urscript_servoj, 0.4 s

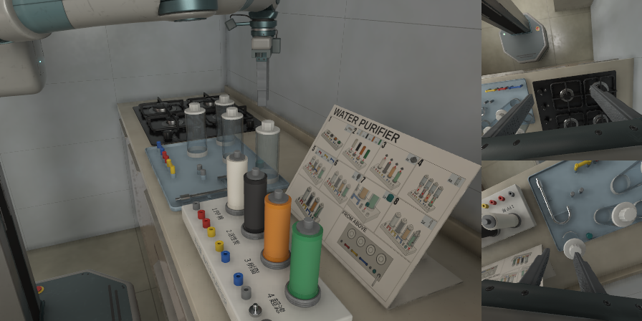R joints 97 40 -98 88 -85 87 -102, 675 -268 270, 1 -1 -100, 51 86 0, 54. L joints 123 77 -89 127 -63 111 -125, 382 415 452, 0 0 -100, 0 100 0, 128. Torso joints 789. Base. Camera 239 -1180 532, 34 85 -40, 93 -38 -1
servoj([1.6965, 0.7028, -1.7023, 1.5367, -1.4902, 1.5208, -1.7838]) # right
rq_move(148) # right
servoj([2.1513, 1.3447, -1.5530, 2.2134, -1.0964, 1.9458, -2.1792]) # left
rq_move(0) # left
set_torso([0.789])
set_base([0.000, 0.000, 0.0000])

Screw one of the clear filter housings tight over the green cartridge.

servoj([1.6285, 0.5986, -1.7031, 1.4020, -1.5097, 1.4732, -1.8173]) # right
servoj([2.1523, 1.3455, -1.5523, 2.2145, -1.0943, 1.9459, -2.1779]) # left
set_base([0.000, 0.000, 0.0002])
